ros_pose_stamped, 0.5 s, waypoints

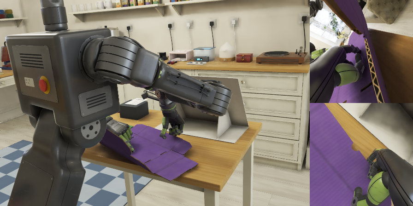R 422 -32 830, -38 -5 -92, 91 14 -39, 31, tips 16 16 107, 15 81 108, 6 44 74, -10 40 66, -22 39 60. L 326 115 793, 26 -36 -90, 17 93 -32, 0, tips 33 -79 93, 28 -114 119, 5 -40 64, -10 -38 59, -22 -38 54. Base. Camera -434 -757 1335, 71 64 -29, 65 -75 -8
right_pose: {position: {x: 0.4219, y: -0.0319, z: 0.8303}, orientation: {x: -0.640, y: -0.743, z: 0.149, w: 0.130}}
right_gripper: {position: 0.0313}
right_thumb: {thumb_x: 0.0155, thumb_y: 0.0162, thumb_z: 0.1068}
right_index: {index_x: 0.0154, index_y: 0.0813, index_z: 0.1079}
right_middle: {middle_x: 0.0062, middle_y: 0.0436, middle_z: 0.0740}
right_ring: {ring_x: -0.0099, ring_y: 0.0403, ring_z: 0.0663}
right_little: {little_x: -0.0215, little_y: 0.0389, little_z: 0.0596}
left_pose: {position: {x: 0.3259, y: 0.1150, z: 0.7927}, orientation: {x: 0.063, y: 0.972, z: -0.175, w: 0.145}}
left_gripper: {position: 0.0000}
left_thumb: {thumb_x: 0.0329, thumb_y: -0.0789, thumb_z: 0.0929}
left_index: {index_x: 0.0283, index_y: -0.1142, index_z: 0.1194}
left_middle: {middle_x: 0.0055, middle_y: -0.0404, middle_z: 0.0642}
left_ring: {ring_x: -0.0097, ring_y: -0.0375, ring_z: 0.0586}
left_little: {little_x: -0.0221, little_y: -0.0376, little_z: 0.0545}
base: {forward: 0.0000, left: 0.0000, turn_left: 0.000}

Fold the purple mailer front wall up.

right_pose: {position: {x: 0.3736, y: -0.0236, z: 0.8633}, orientation: {x: -0.644, y: -0.751, z: 0.109, w: 0.098}}
right_gripper: {position: 0.0276}
right_thumb: {thumb_x: 0.0156, thumb_y: 0.0161, thumb_z: 0.1067}
right_index: {index_x: 0.0163, index_y: 0.0737, index_z: 0.1062}
right_middle: {middle_x: 0.0062, middle_y: 0.0435, middle_z: 0.0749}
right_ring: {ring_x: -0.0100, ring_y: 0.0401, ring_z: 0.0668}
right_little: {little_x: -0.0215, little_y: 0.0390, little_z: 0.0599}
left_pose: {position: {x: 0.3246, y: 0.1162, z: 0.7832}, orientation: {x: 0.065, y: 0.974, z: -0.158, w: 0.147}}
left_thumb: {thumb_x: 0.0329, thumb_y: -0.0758, thumb_z: 0.0961}
left_index: {index_x: 0.0315, index_y: -0.1013, index_z: 0.1237}
left_middle: {middle_x: 0.0054, middle_y: -0.0404, middle_z: 0.0641}
left_ring: {ring_x: -0.0098, ring_y: -0.0376, ring_z: 0.0585}
left_little: {little_x: -0.0218, little_y: -0.0369, little_z: 0.0543}
